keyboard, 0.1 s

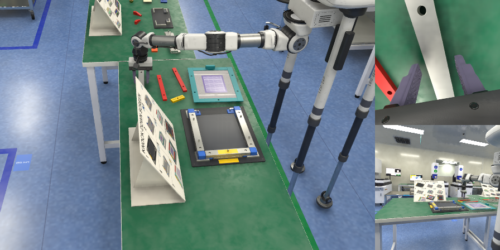R -179 1081 1579, 0 100 0, -100 0 -9, 50. Base. Camera 1905, 3 65 76, 100 -5 0

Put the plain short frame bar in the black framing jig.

> x36
